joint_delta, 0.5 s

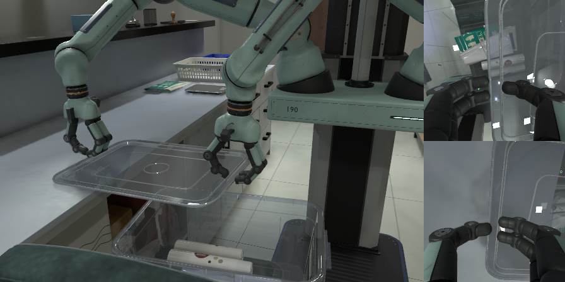R joints 67 45 20 75 -47 60 -140, 424 -738 776, 0 6 -100, 4 100 6, 10, tips 0 -16 158, 15 16 160, -15 16 160. L joints -51 73 -3 83 -23 43 137, 440 -278 773, 0 -7 -100, -4 -100 7, 21, tips 0 25 159, 15 -18 160, -15 -19 160. Torso joints 507. Camera 1262 -18 1188, -88 -34 -34, -36 93 -2

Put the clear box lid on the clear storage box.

R502502502497502503495494t500499500i500499500m500500500 L499502499496500506499486t500494497i500505498m500506498
